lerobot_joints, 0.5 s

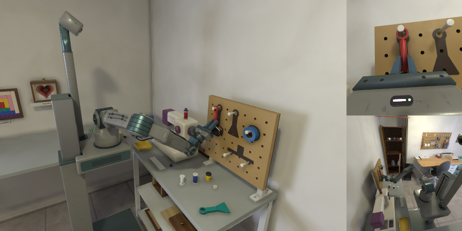R joints 84 78 56 103 -73 -71 169, 602 -336 336, 83 2 56, 2 -100 0, 17. Torso joints 601. Base. Camera -166 -1123 722, 50 81 -31, 85 -52 1
{"j1.pos": 84.0, "j2.pos": 77.5, "j3.pos": 55.8, "j4.pos": 103.3, "j5.pos": -73.2, "j6.pos": -70.8, "j7.pos": 169.3, "grip.pos": 15, "t1.pos": 601.1, "forward.pos": 0.0, "left.pos": 0.0, "turn_left.pos": 0.0}

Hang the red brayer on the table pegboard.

{"j1.pos": 83.3, "j2.pos": 77.9, "j3.pos": 55.9, "j4.pos": 102.5, "j5.pos": -73.0, "j6.pos": -70.6, "j7.pos": 169.2, "grip.pos": 31, "t1.pos": 601.1, "forward.pos": 0.0, "left.pos": 0.0, "turn_left.pos": 0.0}
